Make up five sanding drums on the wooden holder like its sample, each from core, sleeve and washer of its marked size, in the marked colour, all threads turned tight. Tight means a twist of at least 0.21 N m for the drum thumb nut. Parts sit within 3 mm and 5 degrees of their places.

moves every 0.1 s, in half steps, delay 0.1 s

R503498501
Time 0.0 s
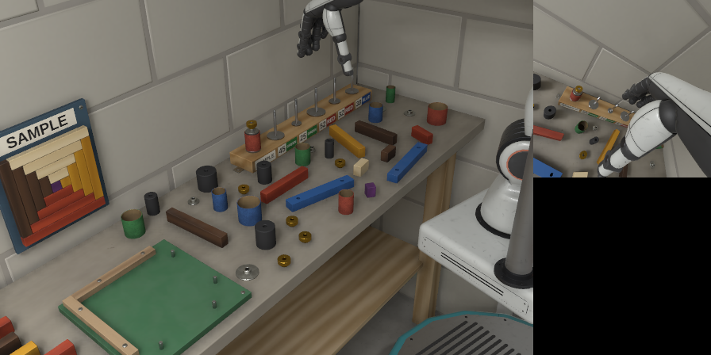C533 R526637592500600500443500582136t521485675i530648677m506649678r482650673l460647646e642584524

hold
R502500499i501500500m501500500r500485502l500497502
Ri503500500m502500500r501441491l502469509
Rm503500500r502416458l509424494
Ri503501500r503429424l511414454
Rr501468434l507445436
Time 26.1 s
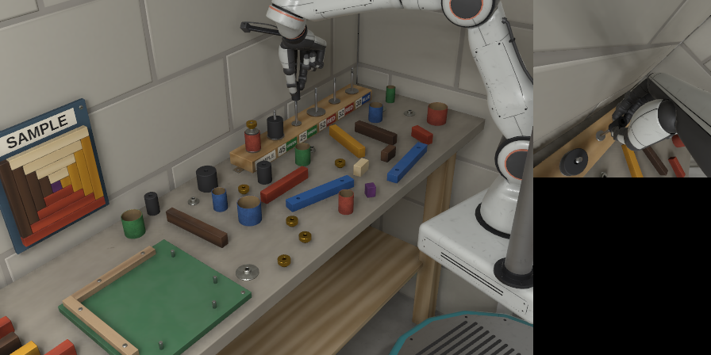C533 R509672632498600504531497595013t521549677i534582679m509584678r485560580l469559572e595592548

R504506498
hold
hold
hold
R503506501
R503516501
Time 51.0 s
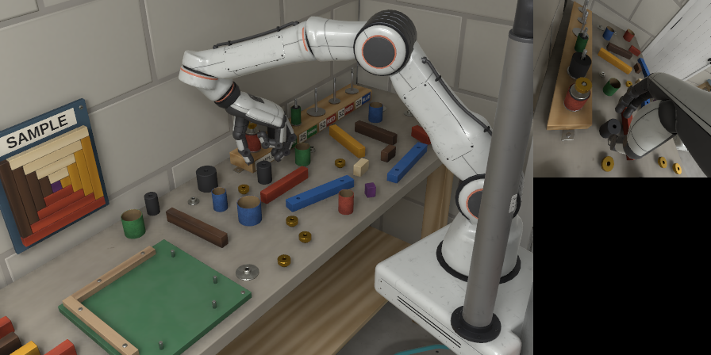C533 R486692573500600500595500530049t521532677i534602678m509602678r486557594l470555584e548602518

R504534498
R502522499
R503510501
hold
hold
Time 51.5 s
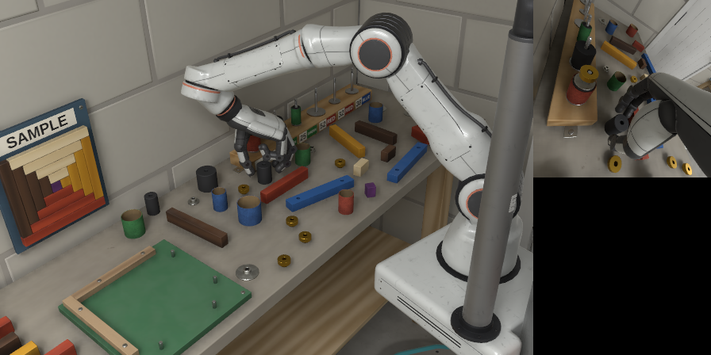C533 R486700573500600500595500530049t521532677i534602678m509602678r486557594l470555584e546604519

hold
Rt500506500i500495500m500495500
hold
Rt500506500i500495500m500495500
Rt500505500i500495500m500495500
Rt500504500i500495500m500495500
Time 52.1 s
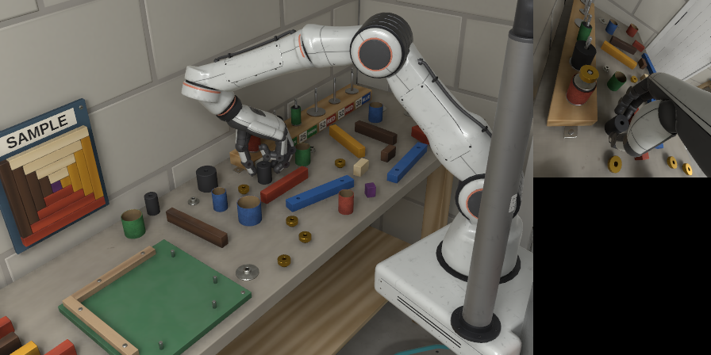C533 R486700573500600500595500530038t521537677i534597678m509597678r486557594l470555584e547604519

Rt500504500i500495500m500495500
Rt500499500i500495500m500495500
Rt500501500i500499500m500499500
Rt501511497i499496498m500496498r500500498l500500499
Rt502522494i498493497m500493496r500500496l501500496
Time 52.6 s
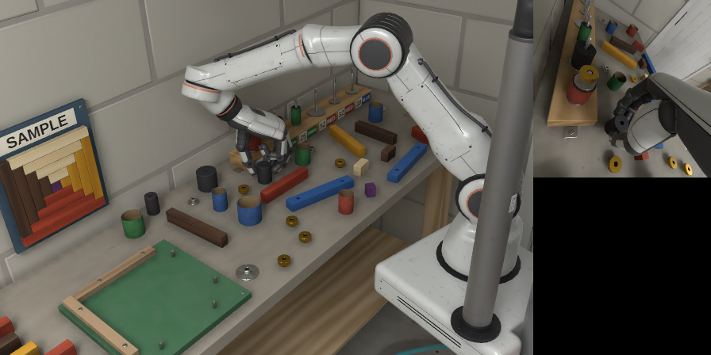C533 R486699574500600500595500530032t521539677i534591678m509591678r486557594l470555584e547604519

Rt502527492i498489497m500489496r500500496
Rt502524493i498488497m500489496r500500496l501501496
Rr500500496l501501496
Rr500500496
Rr500501496l500501497
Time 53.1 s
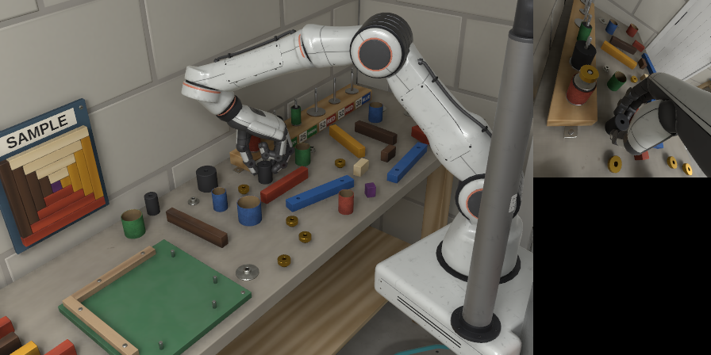C533 R486700573500600500595500530028t521542676i534592678m509591678r486557588l470556579e547604519

Rr500501496l500501497
hold
R502494499r499501496l500501497
R502486499
R504476498
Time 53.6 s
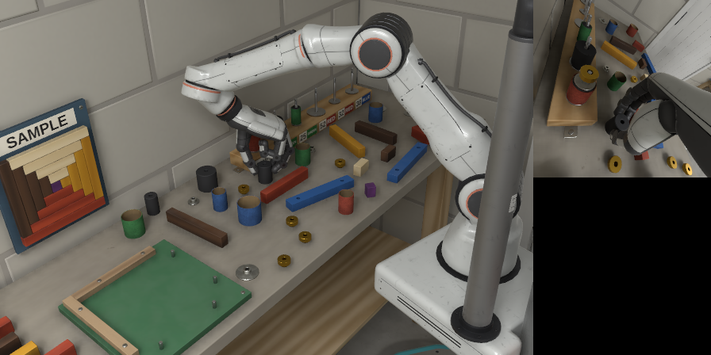C533 R486699573500600500595500530028t521542676i534592678m509591678r486558583l470558574e547604519

R504472500r500502498l500501499
R509468507500498500500
R517464515500496500500
R528462525500494500500r499502499
R542462539500490500500
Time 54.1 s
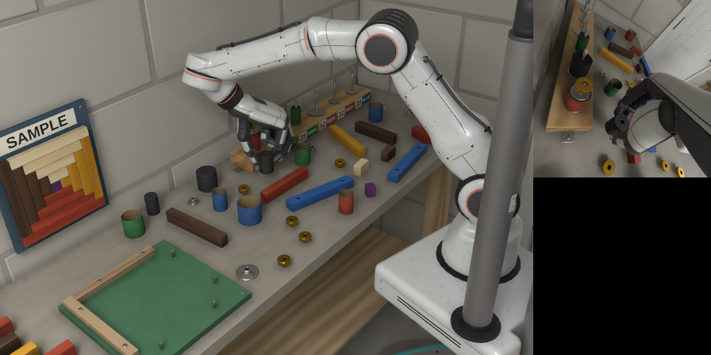C533 R488692575500600500595500532028t521542676i534592678m509591678r486560580l469559572e550601518

R555464553500488500500
R566464564500484500500
R573468571502480499500
R574472573502478499500
R573474576502476499500
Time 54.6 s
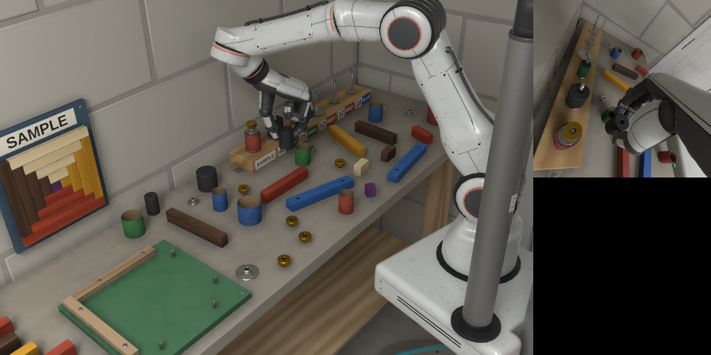C533 R503683590499600500589501545028t521542676i534592678m509591678r485561579l469559572e562594519

R569476577502474499500
R567478578502474499500
R566478581504474498500
R562478580504474500500
R559478579503474501500
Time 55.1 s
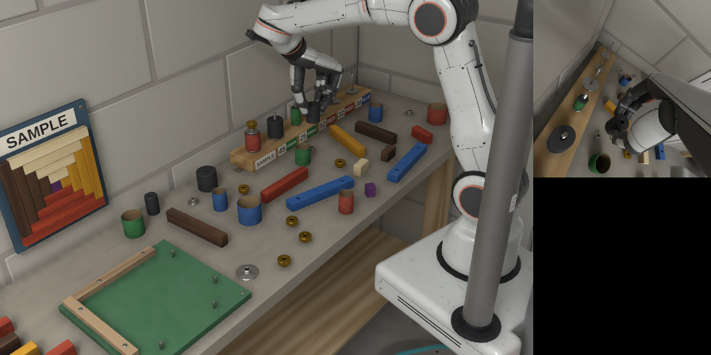C533 R521677612500600499576501565028t521542676i534592678m509591678r485561579l469559572e574589519

R558476582502472499500
R555476583504472500500
R552478587504474500500
R550478588504474500500
R548478588504474500500
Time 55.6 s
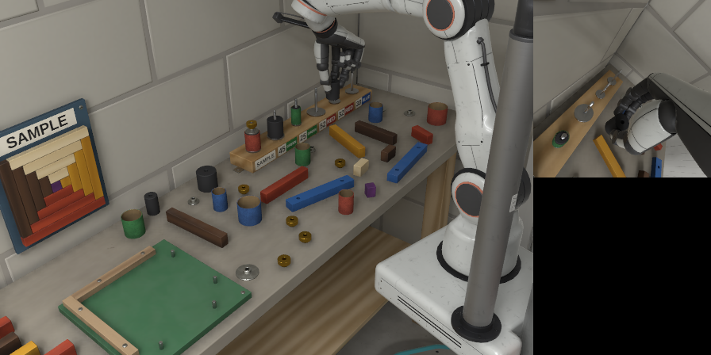C533 R537671635500600498556501583028t521542676i534592678m509591678r485561579l469559572e581589522

R548478593504476500500
R547478595503476501500
R544478594503478503500
R544480594505480502500
R541486591504482500500
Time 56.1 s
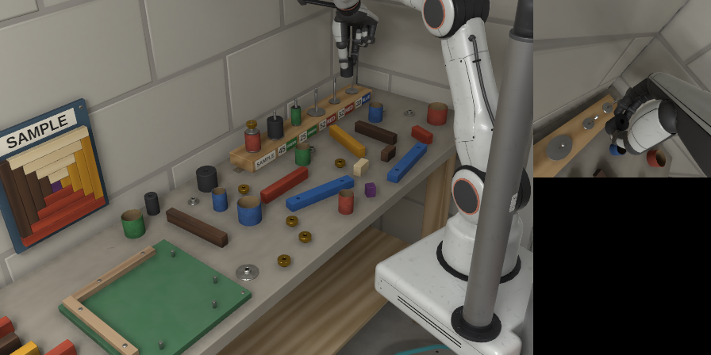C533 R549666661500600498535502594028t521542676i534592678m509591678r485561579l469559572e583593534

R534492581504486500500
R529498568505490502500
R520504548503494503500
R514512533503496501500
R505512517
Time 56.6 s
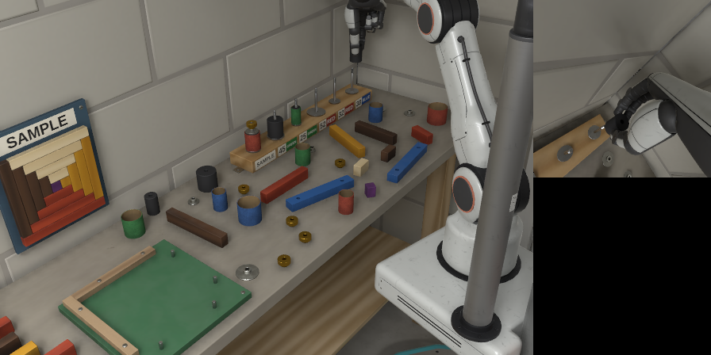C533 R558665681500600499523501597028t521542676i534592678m509591678r485561579l469559572e584601549

R500504506
hold
hold
hold
hold
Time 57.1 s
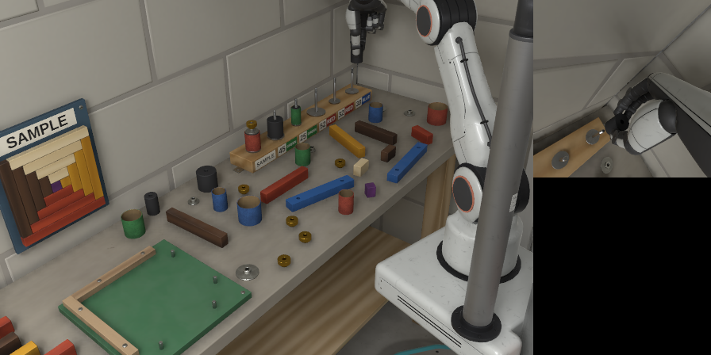C533 R559667684500600500522500598028t521542676i534592678m509591678r485561579l469559572e584603550

hold
R498498496
hold
R499496498t503523493m499488495
R499496498
hold
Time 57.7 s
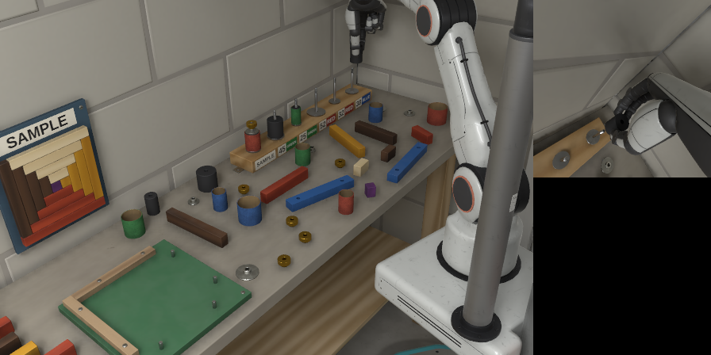C533 R558667684500600500522500598028t522542676i534592678m509591678r485561579l469559572e584603550

hold
R498498494
R493500494503500501500
R491500493
R492502490
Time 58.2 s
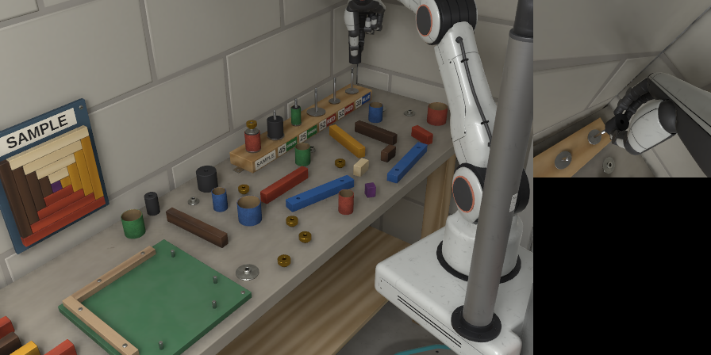C533 R557667683499600501522499598028t522542676i534592678m509591677r485561579l469559572e584602549

R492504492
R493506494
R496508495
R501508497
R502508499
